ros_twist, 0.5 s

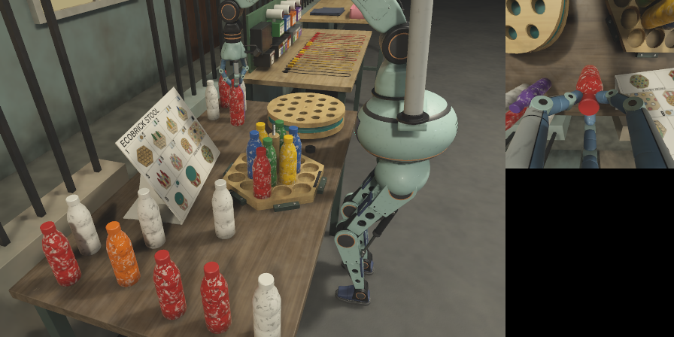R 532 78 253, 1 -1 -100, 49 87 0, 24, tips 0 -21 146, 16 9 146, -17 10 146. Base. Camera 4 1317 724, 30 -79 -54, -94 -33 -4

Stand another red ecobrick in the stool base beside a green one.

twist: {linear: {x: -0.174, y: 0.077, z: 0.127}, angular: {x: 0.00, y: 0.00, z: 0.00}}
gripper: {position: 0.009}
thumb: {thumb_x: 0.000, thumb_y: 0.000, thumb_z: 0.000}
index: {index_x: -0.001, index_y: 0.003, index_z: 0.001}
middle: {middle_x: 0.000, middle_y: 0.000, middle_z: 0.000}
cmd_vel: {linear: {x: 0.000, y: 0.000}, angular: {z: 0.000}}
